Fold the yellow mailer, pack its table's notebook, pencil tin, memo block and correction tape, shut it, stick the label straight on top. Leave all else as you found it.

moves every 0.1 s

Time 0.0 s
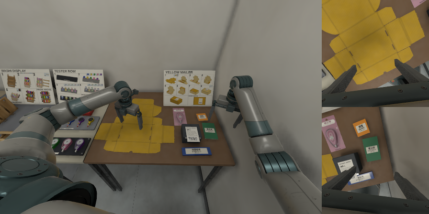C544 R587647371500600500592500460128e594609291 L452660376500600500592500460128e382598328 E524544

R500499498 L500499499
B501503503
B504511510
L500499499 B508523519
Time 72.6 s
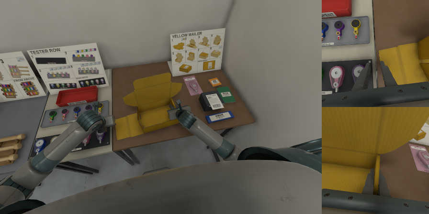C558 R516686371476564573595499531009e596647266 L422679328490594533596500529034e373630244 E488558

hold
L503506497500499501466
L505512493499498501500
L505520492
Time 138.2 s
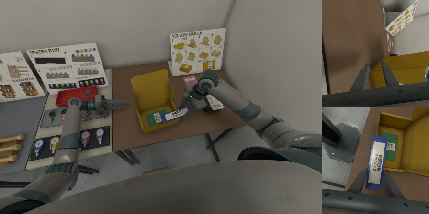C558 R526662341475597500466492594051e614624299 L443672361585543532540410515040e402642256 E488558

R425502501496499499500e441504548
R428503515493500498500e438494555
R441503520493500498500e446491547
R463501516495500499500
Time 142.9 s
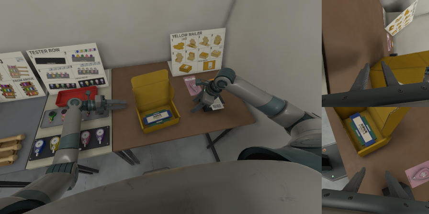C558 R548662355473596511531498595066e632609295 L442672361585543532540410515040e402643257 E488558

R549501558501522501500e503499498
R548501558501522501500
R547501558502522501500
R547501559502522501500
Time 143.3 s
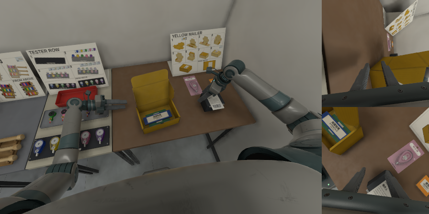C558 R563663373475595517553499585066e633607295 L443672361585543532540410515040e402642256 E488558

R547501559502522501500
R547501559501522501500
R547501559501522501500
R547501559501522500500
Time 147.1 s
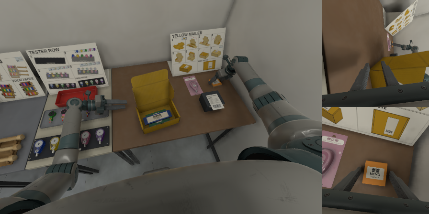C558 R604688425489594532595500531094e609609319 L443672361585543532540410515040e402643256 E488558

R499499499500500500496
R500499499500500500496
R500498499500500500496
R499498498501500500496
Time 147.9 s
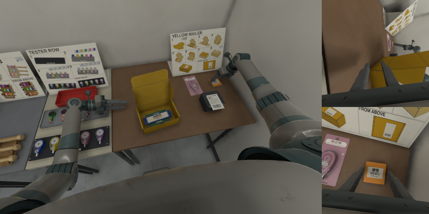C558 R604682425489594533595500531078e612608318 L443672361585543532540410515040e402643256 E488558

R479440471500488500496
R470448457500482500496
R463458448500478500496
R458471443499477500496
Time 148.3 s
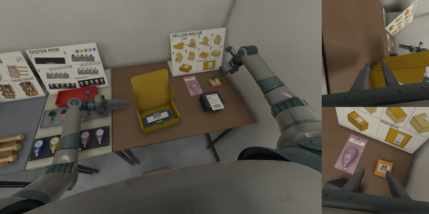C558 R595664413484594531588499548068e623606310 L443672361585543532540410515040e402643256 E488558

R454482440499476500496
R451491439499476501496
R449496438499476501496
R449498438499476501496
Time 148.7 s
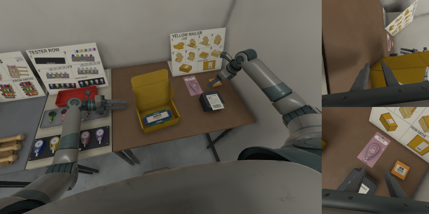C558 R582661397479594527576499565062e630606301 L443672361585543532540410515040e402643256 E488558

R449499438499476501496
R449499438499476501496
R449500438499476501496
R449500438499476501496
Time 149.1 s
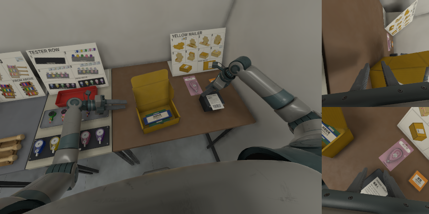C558 R565661376472594520554499584052e634607295 L443672361585543532540410515040e402642256 E488558

R449500438499476501496
R450500438499477500496
R449499438499477500496
R448499441499477500496
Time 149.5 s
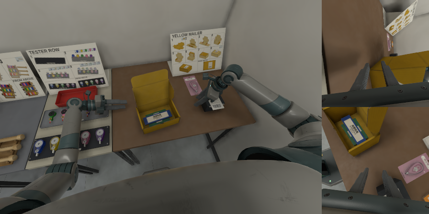C558 R550661358468594512532499595044e634608293 L443672361585543532540410515040e402642256 E488558

R445499444499476501496
R440499451499476501496
R436499458500476501496e461527520
R431499465500476500496e450530526
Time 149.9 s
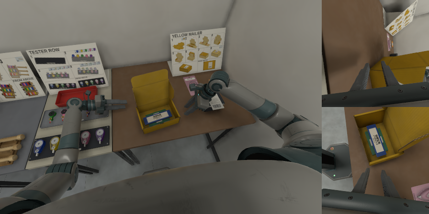C558 R532661343466594503507499600036e627614296 L443672361585543532540410515040e402643256 E488558

R429499471500476500496e442529531
R427500481499476500496
R427501493499476500496
R429503508500477500496
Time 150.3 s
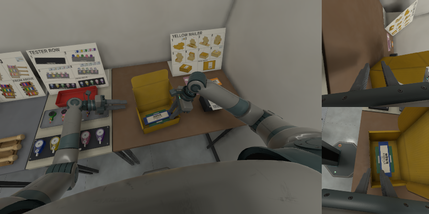C558 R510662337467594494482500598028e609623306 L443672361585543532540410515040e402643256 E488558

R434504519500478500496
R453503519500484500496
R473501512500491501496
R490499504501496501496
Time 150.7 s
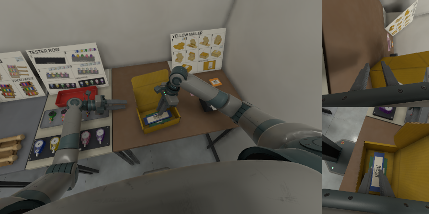C558 R496663342468594488465501594020e592624316 L443672361585543532540409515040e403643256 E488558

R498498500501499501496
R501499499501500500496
R501499500500500500496
R500500500500500500496
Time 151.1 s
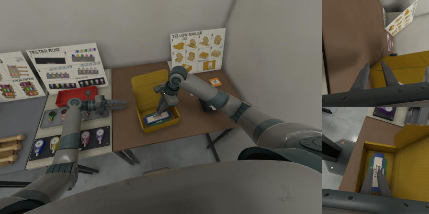C558 R495663343468594488465500594012e591624317 L443672361585543532540410515040e402643256 E488558

R500499500500500500496
R500499499500500500497
R500499498500500500497
R501500498
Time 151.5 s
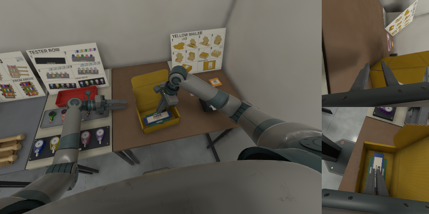C558 R495663343468594488465500594004e591623317 L443672361585543532540409515040e402643256 E488558

R501500498500500500497
hold
hold
R516496482500507500540
R532493468500514500540
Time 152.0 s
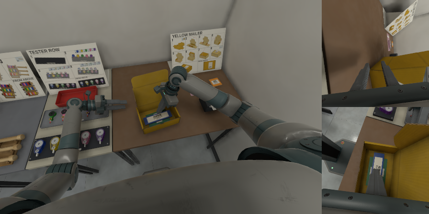C558 R495663342468594488465500594000e592624316 L443672361585543532540409515040e402643256 E488558

R552492468500520500540e554503460
R564493480500523500540e563495458
R571497499500524500540e565486460
R573500513500523500523e564478464
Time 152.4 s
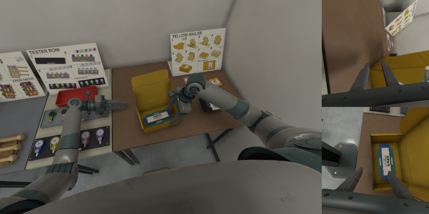C558 R510661335466594495485500599083e610623304 L443672361585542532540409514040e402643256 E488558

R573501523500523500500e559473467
R572502528500522500500e554471469
R569501534500523500500
R565501540500523500500
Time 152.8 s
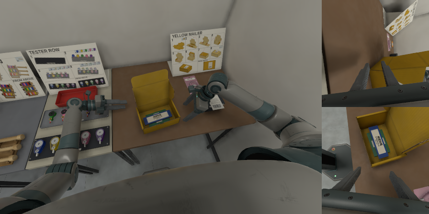C558 R533662342465594503510500600096e628615294 L443672361585543532540410515040e402642256 E488558

R559501548500523499500
R554501555500523499500
R551501559501523499500
R549501560501523500500
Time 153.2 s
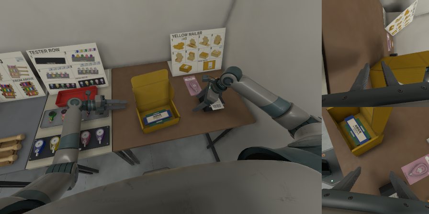C558 R553662360468594512537501593096e634608292 L442672361585543532540410515040e402643256 E488558

R549501560501523500500
R549501560501522499500
R549501560501522499500
R549501560501523499500
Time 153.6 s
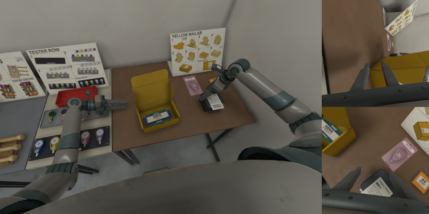C558 R566663376471594519555501583096e634606295 L443672361585543532540410515040e402643256 E488558

R549501560500523499500
R548500560501523499500
R548500560501523499500
R548502560501523499500
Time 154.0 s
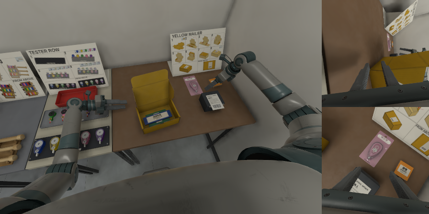C558 R583664398477594526576501565096e630606301 L443672361585543532540410515040e402643256 E488558

R546509559501523499500
R544518557501523499500
R540530554501523499500
R535538547501522499500
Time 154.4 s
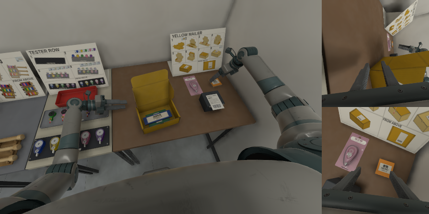C558 R598669416484594530590501544096e622606311 L442672361585543532540410515040e402643256 E488558

R524532533501517499500
hold
hold
hold
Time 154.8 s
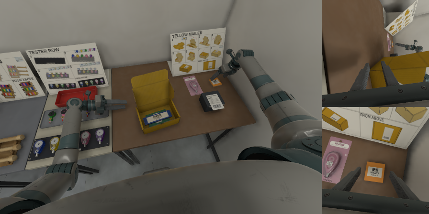C558 R604677424489594532595501531096e614607317 L443672361585543532540410515040e402643256 E488558

hold
hold
hold
hold
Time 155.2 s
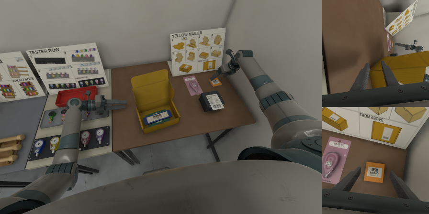C558 R604677425489594533595500531096e614607317 L443672361585543532540410515040e402643256 E488558

R498498499
R498498500
R498498500
hold
hold
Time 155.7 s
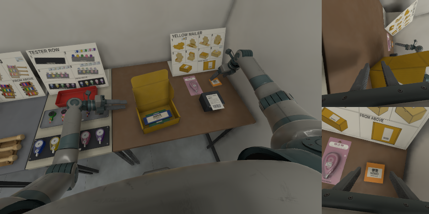C558 R604677425489594533595500531096e614607318 L443672361585543532540410515040e402643256 E488558

hold
R499514498
R499528498499500500500
R499534498
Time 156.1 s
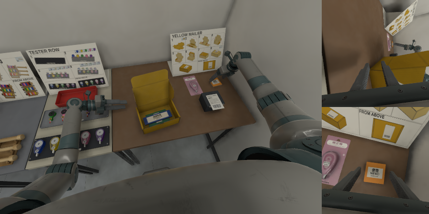C558 R604682425489594532595500531096e612608318 L443672361585543532540410515040e402643256 E488558

R500527499
R500516498
hold
hold
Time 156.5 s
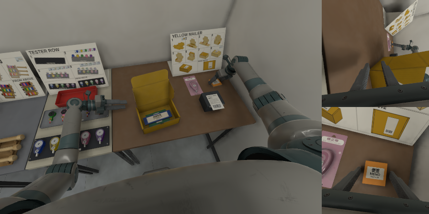C558 R604688425489594532595500531096e609609319 L443672361585543532540410515040e402643256 E488558

hold
R499499499
hold
R499499499500500500494
R499499499
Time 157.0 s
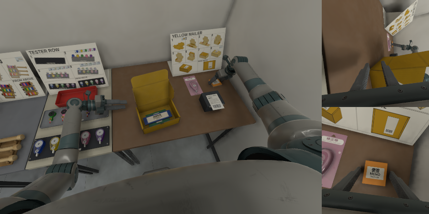C558 R604688425489594532595500531090e609609319 L443672361585543532540410515040e402643256 E488558

R499500499501500500494
R499500499
R499500499500500500494
hold
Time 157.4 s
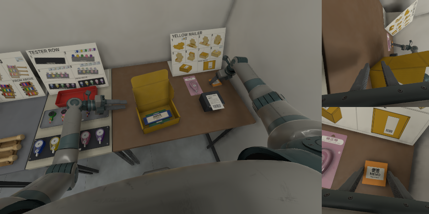C558 R604689425489594532595500531078e609610319 L443672361585543532540410515040e402643256 E488558

R499499499500500500494
R499499498
R499499498500500499494
hold
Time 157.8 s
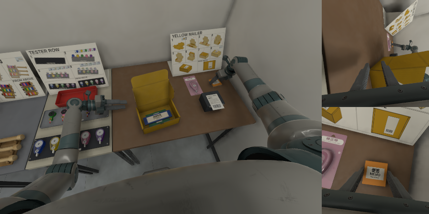C558 R604688425489594532595500531075e609610319 L443672361585543532540410515040e402643256 E488558

hold
hold
R500475498
R499453497500499500500
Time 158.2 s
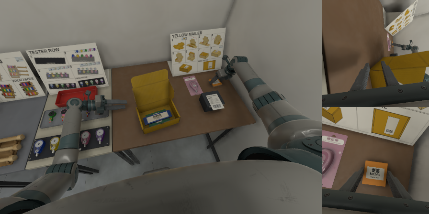C558 R603686425490594532595500531075e609609319 L443672361585543532540410515040e402643256 E488558

R493435489501496500500
R485434477500491501500
R474444462500485501500
R465456451499480501500
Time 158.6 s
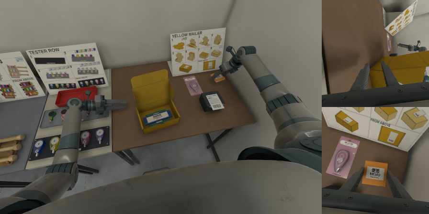C558 R599667418487594532592499540075e619606314 L443672361585543532540410515040e402643256 E488558

R458471443499477500500
R453481440499476500500
R450490438499476501500
R449494437499476501500
